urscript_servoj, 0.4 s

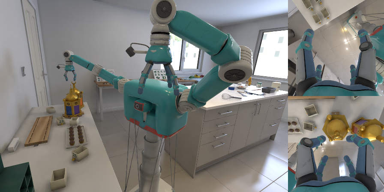R joints 75 101 -47 37 -101 116 -71, 273 -780 351, -1 -3 -100, -90 -43 2, 70, tips 0 -42 123, 42 0 123, 0 41 123, -41 0 123. L joints 137 77 -94 88 -50 114 -47, 379 318 483, 0 0 -100, 0 -100 0, 126, tips 0 73 123, 73 0 123, 0 -73 123, -73 0 123. Torso joints 416. Base. Camera 731 604 577, -69 -67 -27, -70 71 4
servoj([1.3095, 1.7597, -0.8229, 0.6538, -1.7710, 2.0224, -1.2384]) # right
rq_move(114) # right
set_thumb([0.000, -0.042, 0.123]) # right
set_index([0.042, 0.000, 0.123]) # right
set_middle([0.000, 0.041, 0.123]) # right
set_ring([-0.041, 0.000, 0.123]) # right
servoj([2.3914, 1.3415, -1.6443, 1.5320, -0.8803, 1.9869, -0.8154]) # left
rq_move(0) # left
set_thumb([0.000, 0.073, 0.123]) # left
set_index([0.073, 0.000, 0.123]) # left
set_middle([0.000, -0.073, 0.123]) # left
set_ring([-0.073, 0.000, 0.123]) # left
set_torso([0.416])
set_base([0.000, 0.000, 0.0000])

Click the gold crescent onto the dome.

servoj([1.4764, 1.8999, -1.1077, 0.9021, -1.5610, 2.0148, -1.0842]) # right
set_middle([0.000, 0.042, 0.123]) # right
set_ring([-0.042, 0.000, 0.123]) # right
servoj([2.3905, 1.3428, -1.6445, 1.5355, -0.8799, 1.9848, -0.8142]) # left
set_torso([0.417])
set_base([0.000, 0.000, 0.0002])
